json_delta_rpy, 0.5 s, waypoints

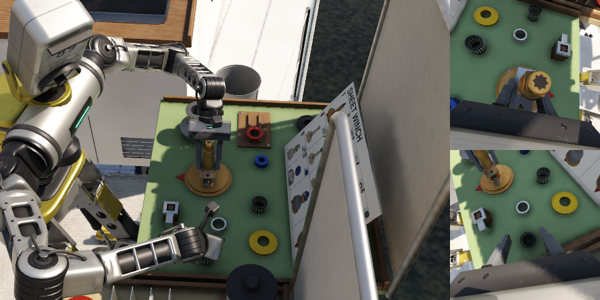R 453 -130 77, 3 59 -81, 100 -5 0, 59. L 392 115 62, 12 -57 -81, -98 -20 0, 41. Base. Camera 637 -815 1184, -14 66 -74, 97 25 3

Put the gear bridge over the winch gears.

{"right": {"position": {"x": -0.1, "y": 0.3, "z": 0.2}}, "left": {"position": {"x": 0.1, "y": 0.0, "z": -22.5}, "rotation": {"roll": 0.1, "pitch": 0.0, "yaw": 0.1}, "grip": 0.28}, "base": {"forward": -0.2, "left": 0.0, "turn_left": 0.0}}
